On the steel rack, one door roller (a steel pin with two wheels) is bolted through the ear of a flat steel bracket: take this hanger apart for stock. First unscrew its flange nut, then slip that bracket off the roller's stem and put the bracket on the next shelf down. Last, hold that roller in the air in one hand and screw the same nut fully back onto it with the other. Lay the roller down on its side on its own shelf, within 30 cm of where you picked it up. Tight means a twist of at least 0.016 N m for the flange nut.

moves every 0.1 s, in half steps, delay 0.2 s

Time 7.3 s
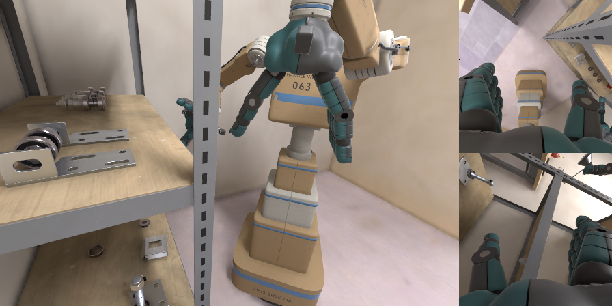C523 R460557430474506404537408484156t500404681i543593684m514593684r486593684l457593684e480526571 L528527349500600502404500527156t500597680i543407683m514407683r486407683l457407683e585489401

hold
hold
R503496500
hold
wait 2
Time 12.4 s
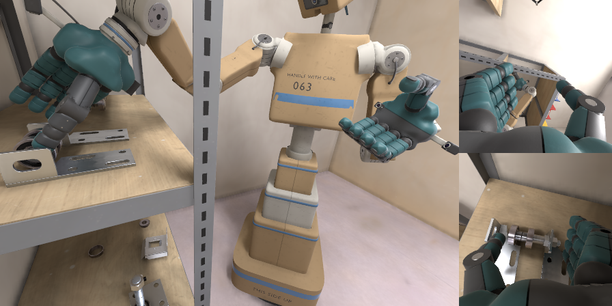C523 R417531347442575468440486579133t500420681i543579684m514579684r486579684l457579684e476517439 L577517360420480444535408482090t500559681i543444684m514444684r486444684l457444684e657574462

R492508497t500509502i500497501m500497501r500497501l500497501
R491510498t500496499i500500499m500500499r500500499l500500499
R491510498t500494498
R494506501502502501500t500493498i500502499m500502499r500502499l500502499
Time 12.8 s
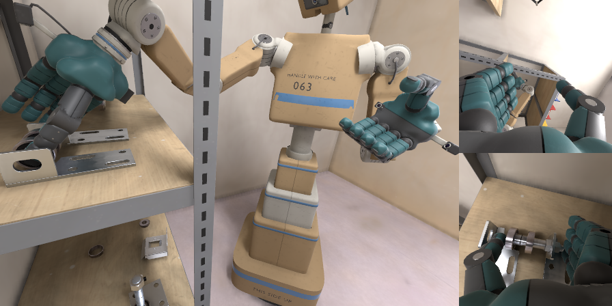C523 R414534345442574468439487578128t500423682i543577684m514577684r486577684l457577684e476517439 L577517360420480444535408482090t500559681i543444684m514444684r486444684l457444684e657574462

hold
Rt500498499
Rt500501500
R503494502t500501500
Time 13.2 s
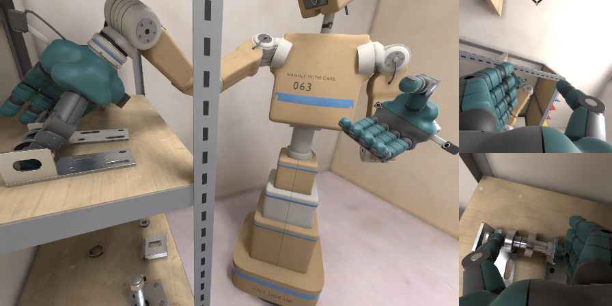C523 R412536345441575469440486579136t500417680i543579683m514579683r486579683l457579683e477516438 L577517360420480444535408482090t500559681i543444684m514444684r486444684l457444684e657574462

hold
hold
hold
hold
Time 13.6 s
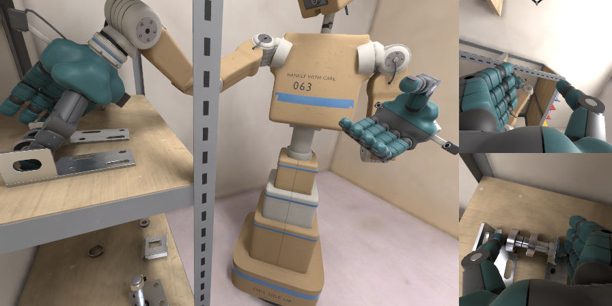C523 R412536345441575469440486579136t500418680i543579683m514579683r486579683l457579683e477516438 L577517360420480444535408482090t500559681i543444684m514444684r486444684l457444684e657574462

hold
Rt500505500i500495500m500495500r500499500
Rt500506500i500494500m500494500
hold
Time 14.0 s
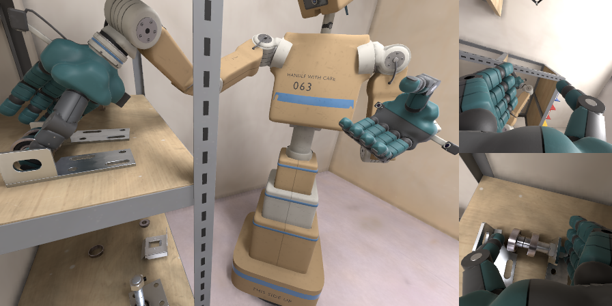C523 R412536345441575469440485579136t500418680i543579683m514579683r486579683l457579683e477516438 L577517360420480444535408482090t500559681i543444684m514444684r486444684l457444684e657574462

Rt500506500i500494500m500494500
Rt500506500
Rt500506500i500494500m500494500
Rt500506500
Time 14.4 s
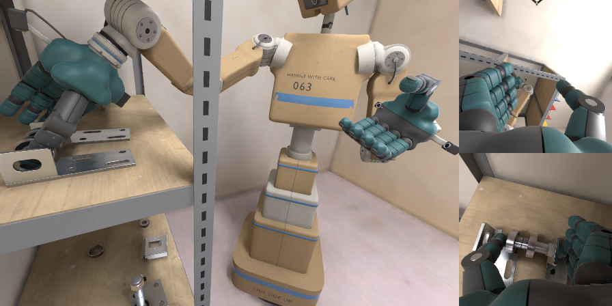C523 R413536345441575469440485579127t500424680i543577683m514577683r486577683l457577683e477516438 L577517360420480444535408482090t500559681i543444684m514444684r486444684l457444684e657574462

Rt500500501
Ri500494500m500494500
R501496506
Rt500504500i500499500m500499500r500499500l500499500
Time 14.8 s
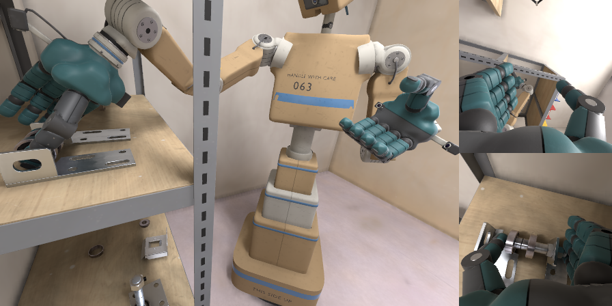C523 R413536345441575469440486579124t500426680i543576683m514576683r486576683l457576683e477516438 L577517360420480444535408482090t500559681i543444684m514444684r486444684l457444684e657574462

Rt500514501i500495501m500495501r500495501l500496501
Rt500523501i500492501m500492501r500492501l500492501
Rt500526501i500490502m500490502r500490502l500490502
hold
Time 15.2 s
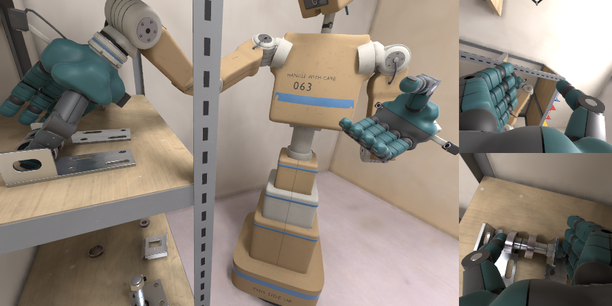C523 R413536345441574469440486579121t500427680i543574684m514574684r486574684l457574683e477516438 L577517360420480444535408482090t500559681i543444684m514444684r486444684l457444684e657574462

Rt500524500i500489501m500489501r500488501l500489501
hold
R504496501
hold
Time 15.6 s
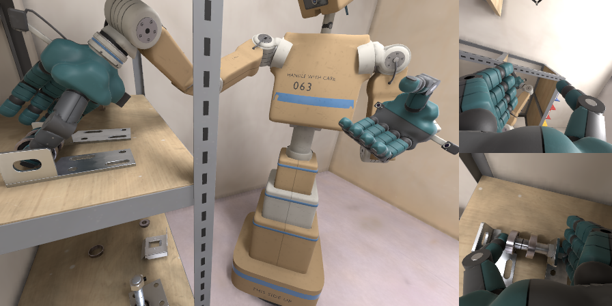C523 R412536345441575469441485579118t500430680i543574684m514574684r486574684l457574684e477516438 L577517360420480444535408482090t500559681i543444684m514444684r486444684l457444684e657574462

R507488500496500502500
R514468505493500510500
R522448511490498517500
R526430515488498519500
R531426518491500518500
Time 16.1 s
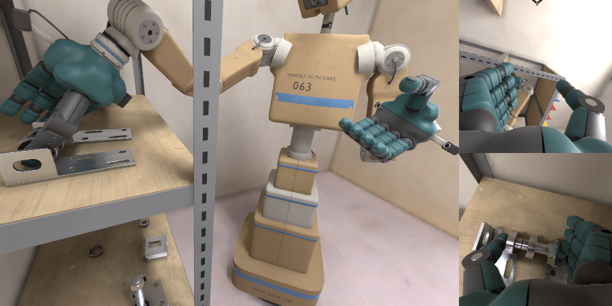C523 R413535345439573468441485579118t500430680i543574683m514574683r486574683l457574683e477518439 L577517360420480444535408482090t500559681i543444684m514444684r486444684l457444684e657574462

R531432518491502518500
R532442517492500517500
R534446518494500518500
R536446519494500518500
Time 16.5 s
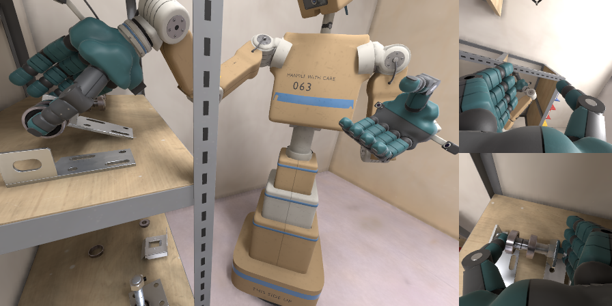C523 R419522348430560462442483580118t500430680i543573683m514573683r486573683l457573683e478525442 L577517360420480444535408482090t500559681i543444684m514444684r486444684l457444684e657574462

R542444521493500520500
R545444524493502520500
R548446526493500520500
R546448525493500520500
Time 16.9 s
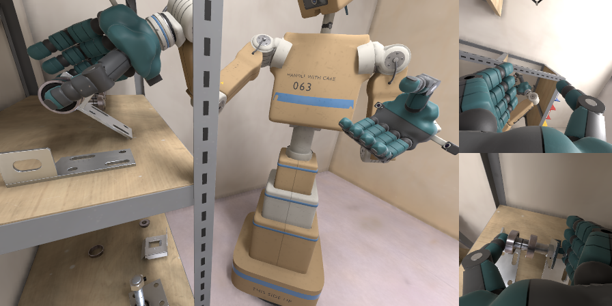C523 R426512351423548458444481581118t500429680i543573683m514573683r486573683l457573683e482531443 L577517360420480444535408482090t500559681i543444684m514444684r486444684l457444684e657574462

R542450524492500517500
R537454518495500514500
R520470510
hold
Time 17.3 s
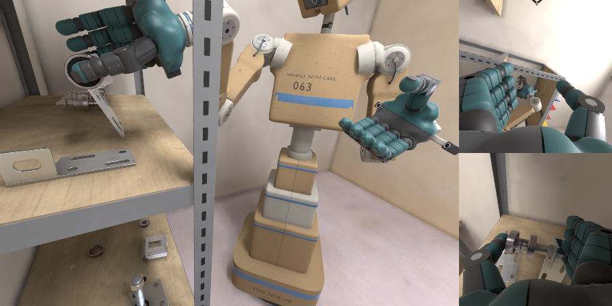C523 R435503356417534455447479582118t500429680i543573683m514573683r486573683l457573683e488537443 L577517360420480444535408482090t500559681i543444684m514444684r486444684l457444684e657574462

hold
R503492502
hold
R508490503503500502500
